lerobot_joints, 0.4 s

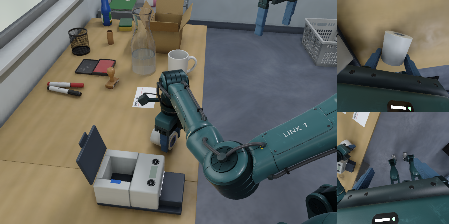R joints 107 3 -85 82 -74 98 -99, 411 64 330, 0 0 -100, 0 -100 0, 110. L joints 33 52 -38 89 59 -90 44, 464 366 29, 2 -1 -100, 37 -93 2, 62. Torso joints 424. Camera -31 779 660, 60 -49 -63, -61 -79 2
{"right_j1.pos": 107.3, "right_j2.pos": 3.1, "right_j3.pos": -85.3, "right_j4.pos": 82.3, "right_j5.pos": -73.5, "right_j6.pos": 97.6, "right_j7.pos": -98.9, "right_grip.pos": 100, "left_j1.pos": 33.5, "left_j2.pos": 51.7, "left_j3.pos": -38.0, "left_j4.pos": 89.3, "left_j5.pos": 58.8, "left_j6.pos": -90.0, "left_j7.pos": 43.7, "left_grip.pos": 56, "t1.pos": 424.0}

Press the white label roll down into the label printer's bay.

{"right_j1.pos": 107.3, "right_j2.pos": 3.1, "right_j3.pos": -85.3, "right_j4.pos": 82.3, "right_j5.pos": -73.5, "right_j6.pos": 97.6, "right_j7.pos": -99.0, "right_grip.pos": 100, "left_j1.pos": 34.0, "left_j2.pos": 51.6, "left_j3.pos": -37.9, "left_j4.pos": 88.9, "left_j5.pos": 59.3, "left_j6.pos": -90.8, "left_j7.pos": 43.3, "left_grip.pos": 67, "t1.pos": 424.0}
